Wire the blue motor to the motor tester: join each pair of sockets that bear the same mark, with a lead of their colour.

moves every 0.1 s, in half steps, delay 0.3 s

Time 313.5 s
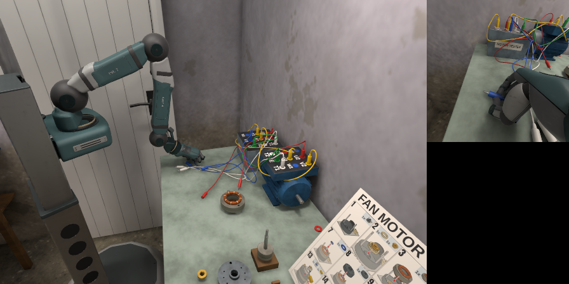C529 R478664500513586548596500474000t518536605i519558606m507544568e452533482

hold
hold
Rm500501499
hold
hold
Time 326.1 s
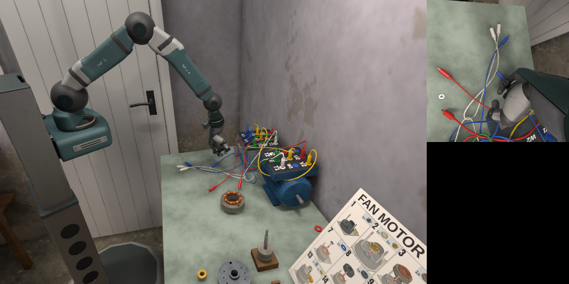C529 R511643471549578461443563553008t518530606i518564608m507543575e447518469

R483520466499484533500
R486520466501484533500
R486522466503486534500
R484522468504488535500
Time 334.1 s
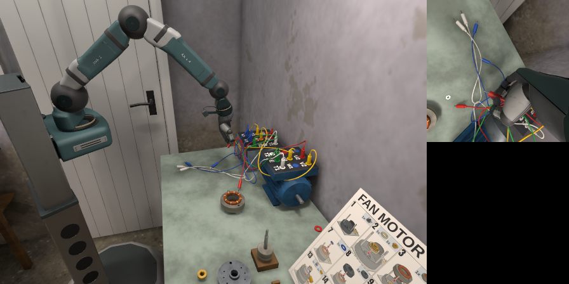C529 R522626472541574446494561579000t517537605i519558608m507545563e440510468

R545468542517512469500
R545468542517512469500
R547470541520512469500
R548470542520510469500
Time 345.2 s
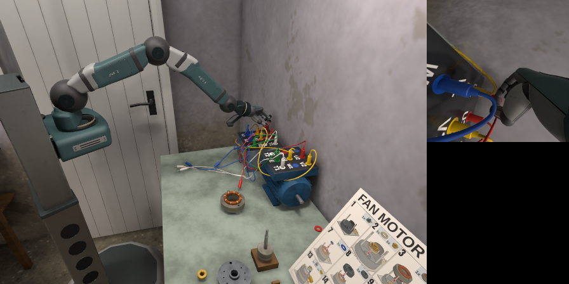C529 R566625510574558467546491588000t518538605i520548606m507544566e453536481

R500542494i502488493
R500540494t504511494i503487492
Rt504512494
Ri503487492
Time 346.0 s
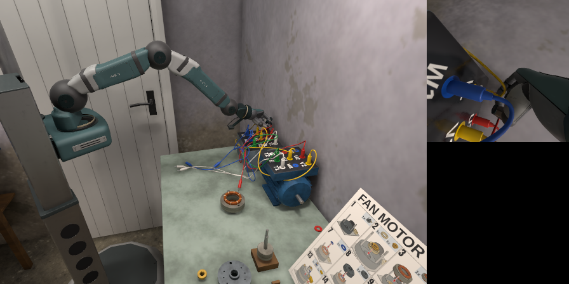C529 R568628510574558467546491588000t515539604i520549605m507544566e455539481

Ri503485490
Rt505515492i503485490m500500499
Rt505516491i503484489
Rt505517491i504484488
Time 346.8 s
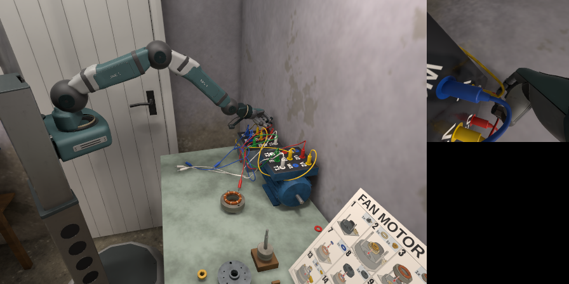C529 R568627510574558467546490588000t515539604i520548606m507544565e454538481

Ri504482486
R500500500t505520488i504482485
Rt506520487
Rt506521487i505481484m500500499
Rt506521486i505481483
R500504500
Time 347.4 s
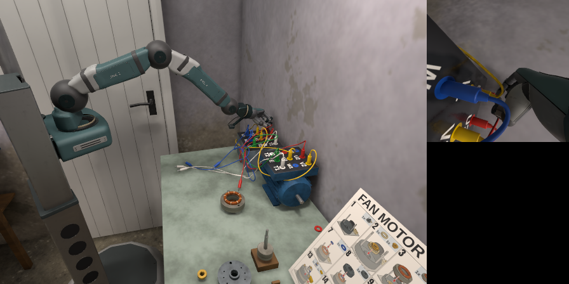C529 R568627510574558467546490588000t515539604i520547606m507545564e454538481

R497516497499500501500t505517490i503486488m500499501
R494532494t503504497i500501497m500498504
R493536493497500503500t503492501i498515501m500500506
Rt503489503i497517503m500500505
Rt504487504i498516503
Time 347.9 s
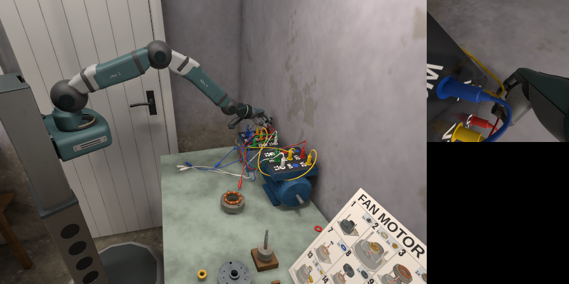C529 R568628510575558467546490588000t514540604i520549605m507544565e455539481

R497510500t503491503i499507501m499500503
Rt502494501i500501500m499500504
Ri500498500m500500505
Rt500499500m500500505
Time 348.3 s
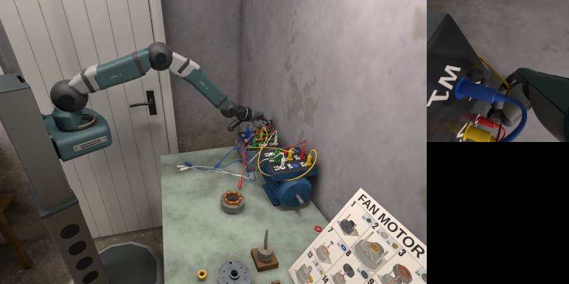C529 R567631510574559467546492588014t518527607i517567608m506544569e455540481

Rt500501500m500500506
R499502499t499502500m500501507
R494490500t499503500m500501507
R486470506499498499500t499503499m500502506
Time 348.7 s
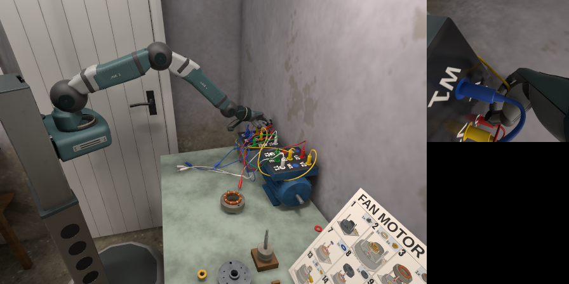C529 R567630510574559467546491588014t519524607i517565608m506542571e455540481

R476450510499496499500m500502504
R452442514496494504500t500502499m500501499
R431446519492492509500m500500497
R431470510486490517500m500500497
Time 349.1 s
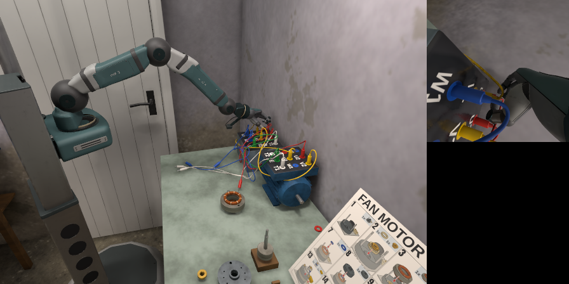C529 R562623512574559468544492589012t518528606i517566608m506544578e452533481

R443496497479490524500m500500498
R453512490476490530500
R456514487476490530500
R455514486476490530500
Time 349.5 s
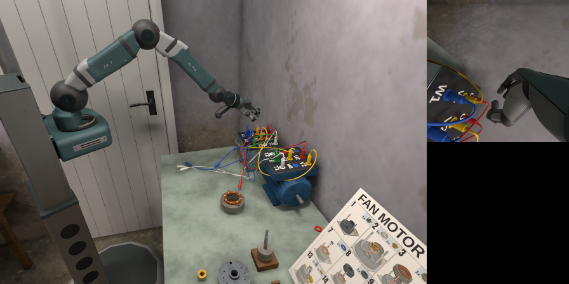C529 R550618513570563467539506592011t518529606i517565608m506544575e444520482

R455514486477488531500
R458514486477488531500
R459514487479488530500
R458514486479486530500
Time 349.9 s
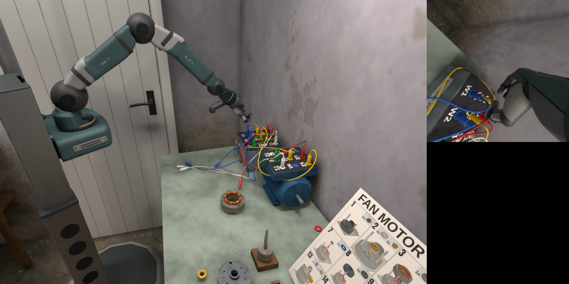C529 R540621510558571460527529592011t518529606i517565608m506544575e442516481

R456514487480486531500
R456514487480486531500
R456516487480484531500
R458516486483484531500
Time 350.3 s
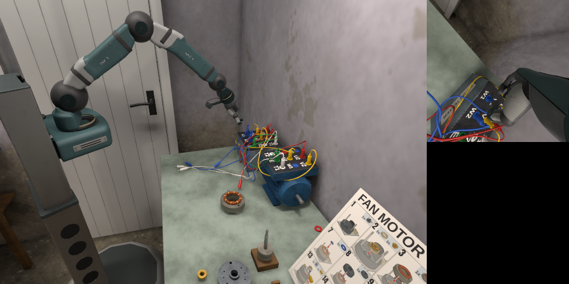C529 R529625507545576454507549587011t518529606i517565608m506544575e441515482

R459516487483486531500
R456516487485484533500
R456514487485484533500
R456516487486484534500
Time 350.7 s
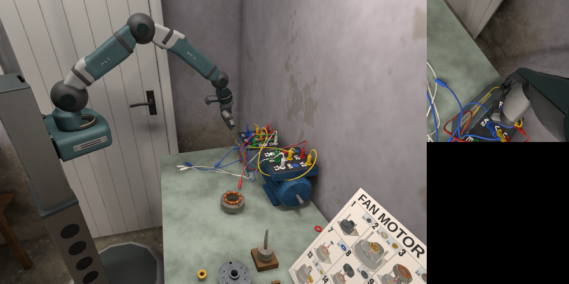C529 R520628504534579449487558581011t518529606i517565608m506544575e443518483

R458516486487484533500
R459516487487484533500
R458516486489484534500
R456516487489484534500
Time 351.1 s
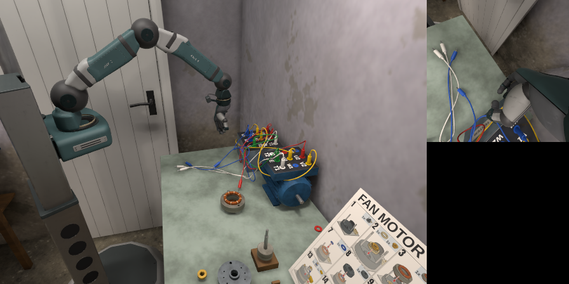C529 R510631501522580444463560571011t518529606i517565608m506544575e445522484

R456516487490484535500
R458516486490484535500
R458518486492484534500
R456518487493484535500
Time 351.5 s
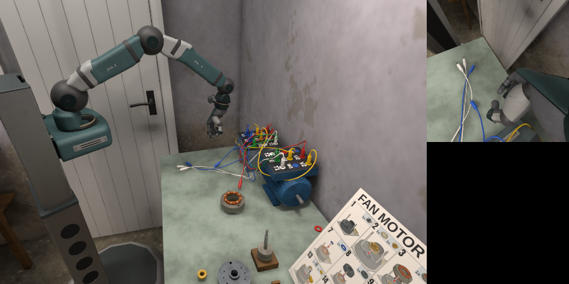C529 R499635498508579439438551559011t518529606i517565608m506544575e448529487

R456516487493486535500
R456516487493486535500
R459516487494486537500
R458518486494488537500
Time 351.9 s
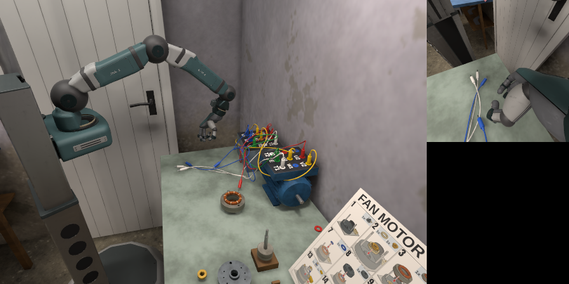C529 R490638495496577436422538550011t518529606i517565608m506544575e451537489

R456518487496488535500
R456518487497488537500
R456518487496490538500
R458524486496490538500
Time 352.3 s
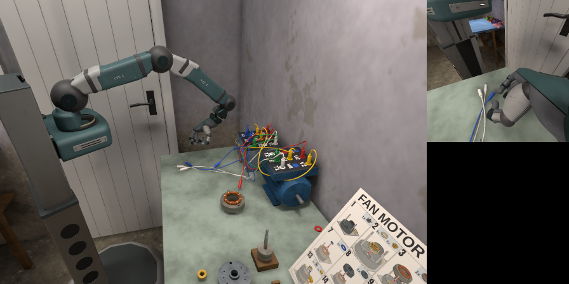C529 R481642492483572432410517540011t518529606i517565608m506544575e453546490

R458534486497490537500
R466546489499494527500
R479556493500496517500
R492542497500498508500
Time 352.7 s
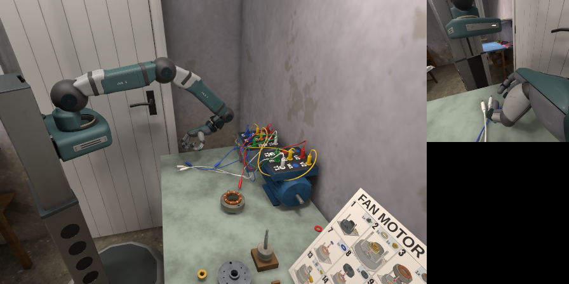C529 R470648489468563429406489532011t518529606i517565608m506544575e455558492

hold
R500502500
hold
Rt500497500i500502500
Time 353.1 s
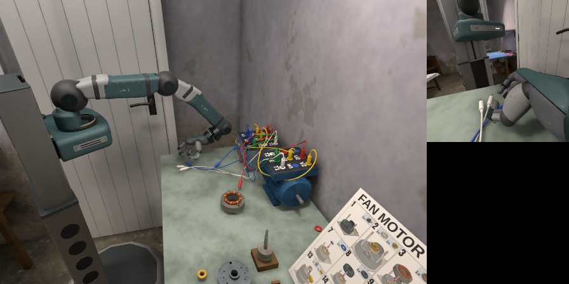C529 R468654489465561428406484531011t518529606i517565608m506544575e455568493

R499502490499504496500
R496506476497508492500
R493508459494514486500
R491510449491520483500
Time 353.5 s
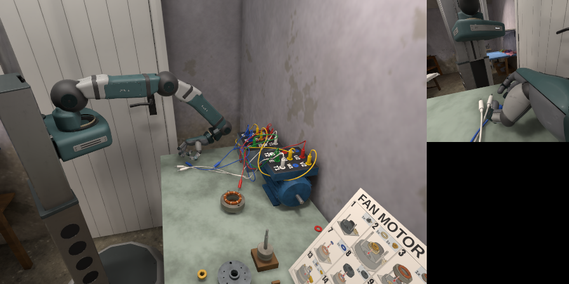C529 R468655488466561429407485532013t518527606i517567608m506544575e455567492

R491516455493518484500
R493524467494512489500
R497524483499508493500
R500518494
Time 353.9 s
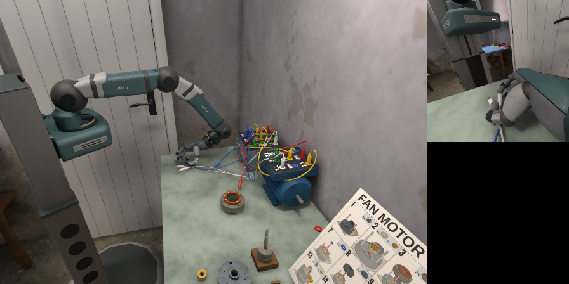C529 R466657479463561430410497544014t518526606i517567608m506544575e458561486

R500510500500500500500
Rt499500500
Rm500499500
Ri499501500
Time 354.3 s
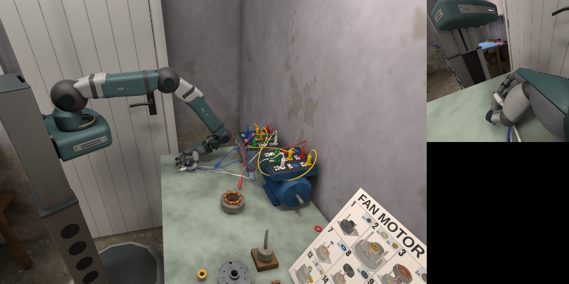C529 R466661476463562431412500547014t518526606i518567608m506544574e458562484

hold
hold
Rm500500501
Rt500503500i499497500
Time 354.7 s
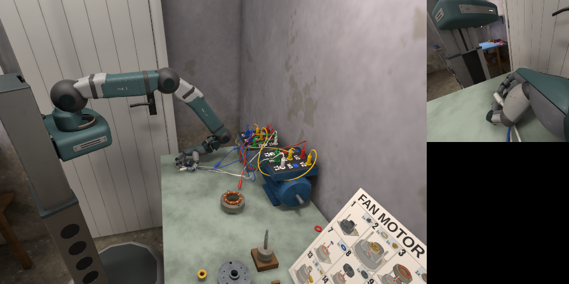C529 R466661476463562431412499547014t517526606i518567608m506543574e458563484

Rt501505500i500496500
Ri500495500
Ri500495500
Ri500496500
Rt500501500
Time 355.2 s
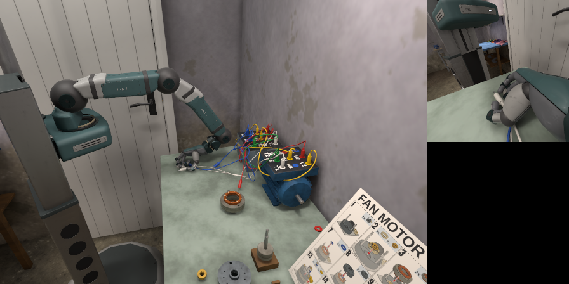C529 R466661476463562431412499547008t518530606i518564607m506543574e458563484

Rt500502500
Rt500500499i500499500
Rt500502499i500497499m500500498
Rm500500497
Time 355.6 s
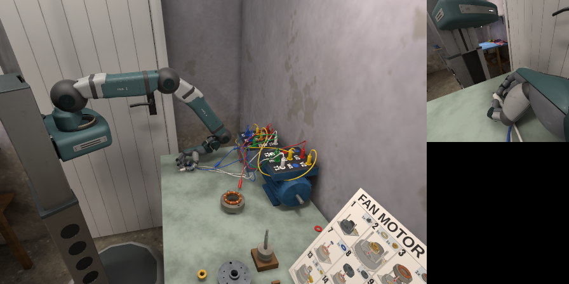C529 R466661476463562431412499547005t518532606i519560607m506543574e458563484

Rm500500497
R500504503504498496500t500502499i500498500m500500497
R500504503511494494500m500500497
R500504503518490490500t500501500m500500497
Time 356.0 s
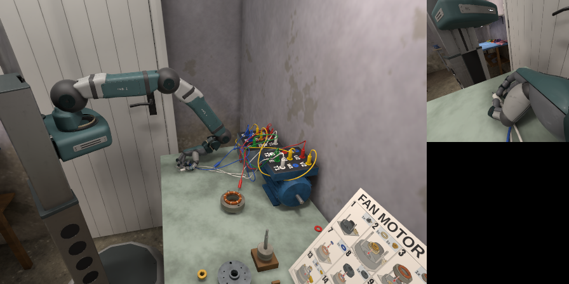C529 R466661476463562431412499547002t518534605i519557606m506543572e458563484

R500506503527486487500i500499501m500500497
R500506503531482486500m500501499
R500506503530480487500t498500500i499501502
R499508501530478490500m500500502
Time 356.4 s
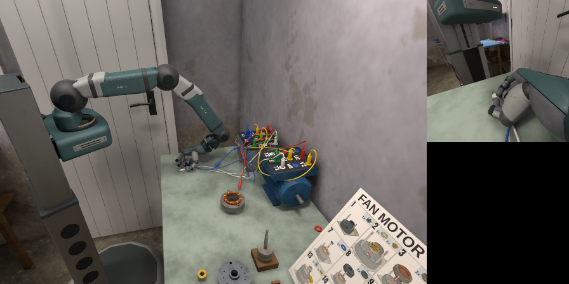C529 R466662477472573437409499541000t519534606i519556606m506543568e458555484

R500510500531476491500t497500500m500500502
R501510501524480493500m500500503
R500512503518484496500
R501512504511490497500t496500500m500500502
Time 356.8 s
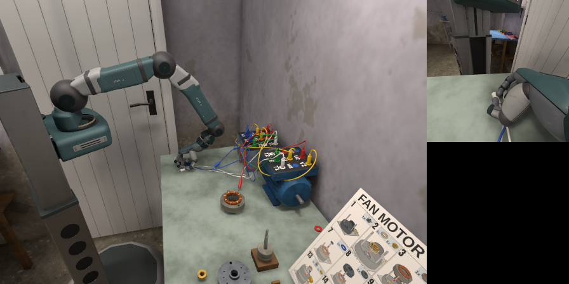C529 R466662477485585450404499528001t521534606i519556605m506544568e456544483

hold
Rm500500501
Rm500500501
hold
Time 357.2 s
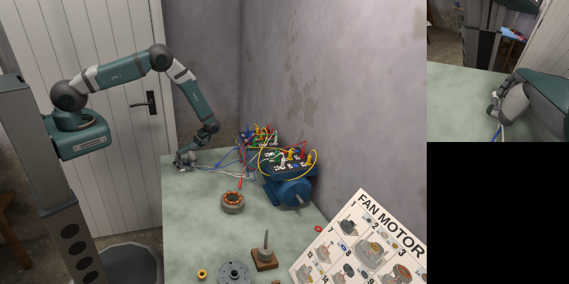C529 R466662477492591459402500519002t522533606i519555604m506544571e455541482

Rt497505498i500498502
Rt497509496i501495500m500500498
Rt497512494i501493498m500500497
Rm500500497
Rt498511495i500496502m500500497
Ri500496502m500500497
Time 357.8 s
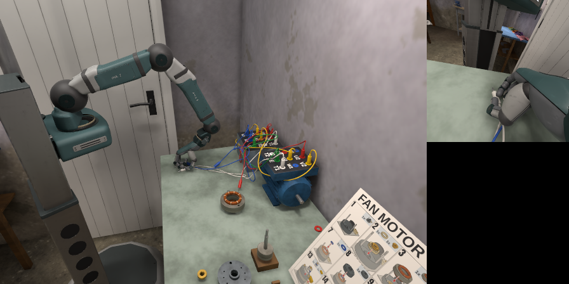C529 R467663477492591459402500519000t521537605i520550601m507544569e455541482

R499510501m500500497
Rt499512494i501495501m500500497
hold
Rm500501498
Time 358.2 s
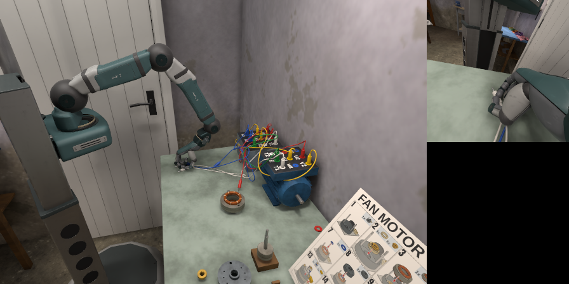C529 R466662477492591459402500519000t521537606i520549602m507544566e455541482

hold
Rm500501499
Rt499513493
hold
R500500500i501495500
hold
R500504500i501493498
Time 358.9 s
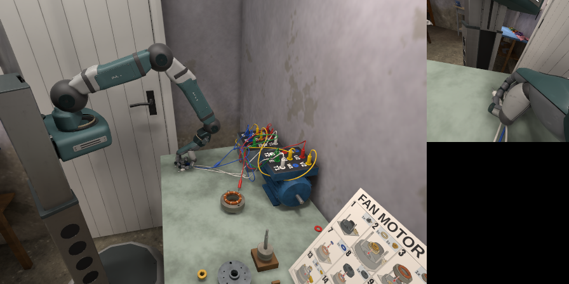C529 R466662477492591459402500519000t521537606i520549602m507545563e455541482

Rt499512493
R500500500
hold
Rt500512493i501491496
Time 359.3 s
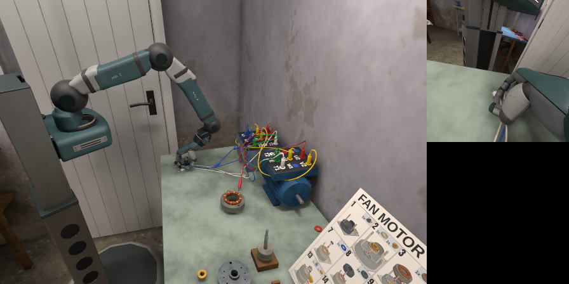C529 R467662477492591459402500519000t520539606i520549604m507545563e455540482

Ri501492495
hold
R500500500t500511493
Rt500510493
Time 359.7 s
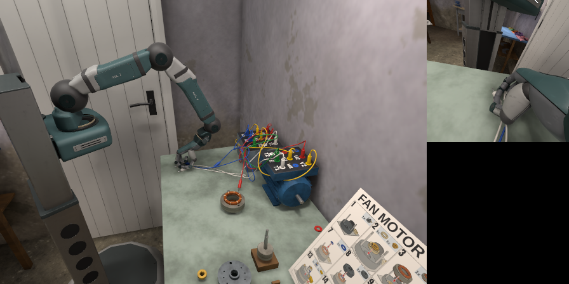C529 R467661477492591459402500519000t519540606i520550605m507545563e455540482

Ri501493495
hold
R500504500t500508494i501495496
R499512501t499501497i500503499m500499503
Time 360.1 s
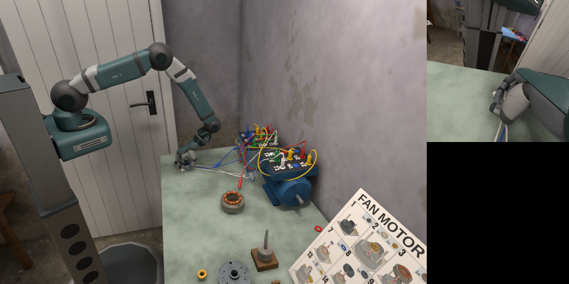C529 R467661477492591459402500519000t519540605i520550605m507545563e455540482

R497516503t499490500i499514502m500499504
R497516503t498485501i498520504m500499506
Rt497485503i497519506m500500506
Ri497516507m499500506
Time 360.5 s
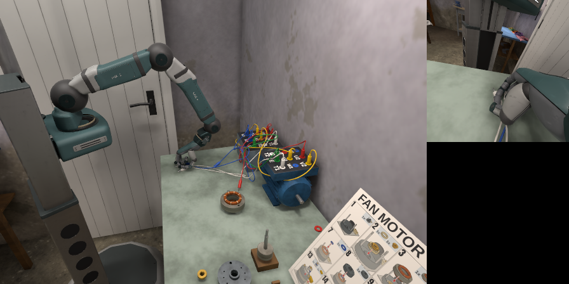C529 R467662477492591459402500519000t520538603i520553603m507544566e455541482

Rt500498501i497511506m500500503
Ri499502502m500500503
R499504504t500502500i500496499m500501504
R499498504i501495498
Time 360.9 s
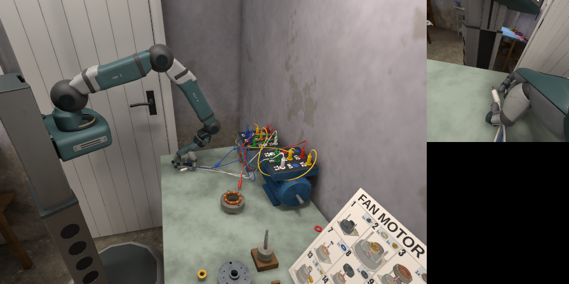C529 R467663477492591459402500519019t517524606i517573609m506543572e455542482

R499486504i501496499m500501503
R499464504t500501500m500500501
R499450504m500500499
R499456501t500501500i500499500
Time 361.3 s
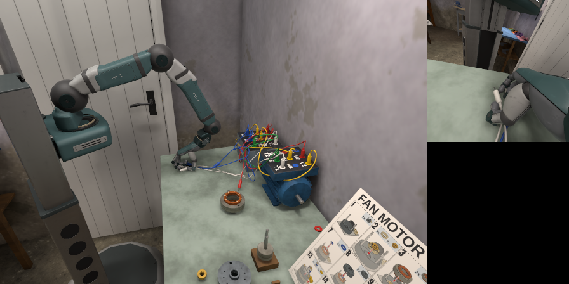C529 R467661477492591459402500519015t517526606i517568608m506544576e455540482

R500470500
R500486500
hold
R500500500
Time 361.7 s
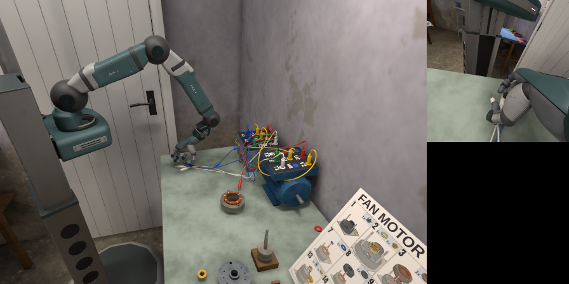C529 R466653478492591459402500519013t517527606i518567608m506544575e452533481

hold
R500500503499500501500i500499499
R501496510493502507500t500503499i500496498m500500498
R504494518486504511500t501500500i500499500m500500499
R509492525479506516500t501504499i501496499m500500498
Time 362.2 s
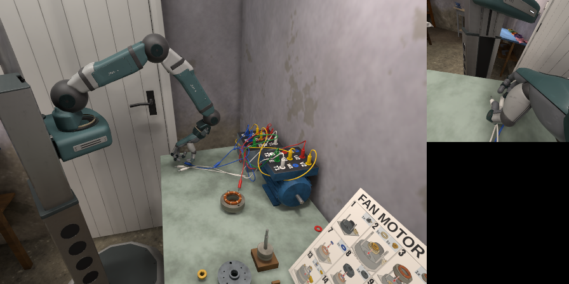C529 R466653478492591459402500519013t517527606i518567608m506544575e452533482

R507490530472508520500t500500501i500501501m500500501
R507488533469508520500
R507490533469506520500
R504492533468504518500t500499500
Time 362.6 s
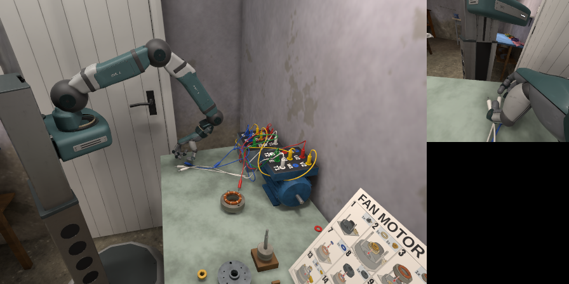C529 R467650482480582447403492524009t518530606i518564607m506544573e454542486

R504502527469504517500
R503530517480502511500
R501548507492500506500
R500532503
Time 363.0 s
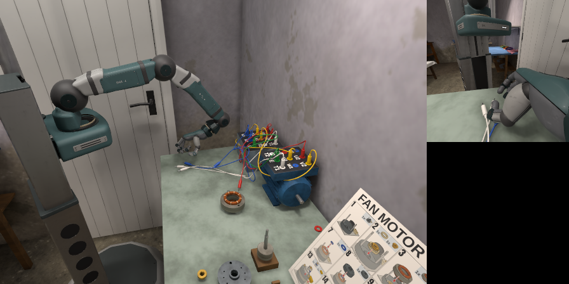C529 R468648488469567432405486529011t517529606i518566608m506544574e455558492

R499510501
hold
hold
R500504486500504497500t500499500
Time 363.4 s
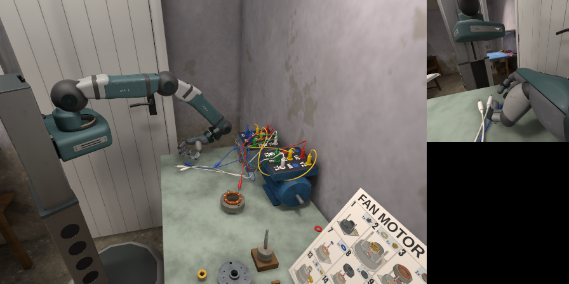C529 R468654489466561428406484531011t517529606i518566608m506544574e455568493

R497508472499510496500
R494510455497514494500
R493514445497516492500
R493522453497514492500
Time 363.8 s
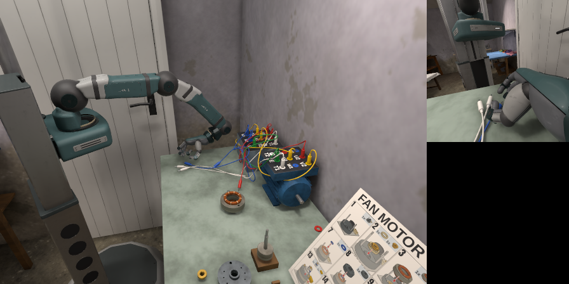C529 R468655487465561429407485533012t517528606i518566608m506544574e456567491

R496526470497510494500
R499524487
R500518497
hold
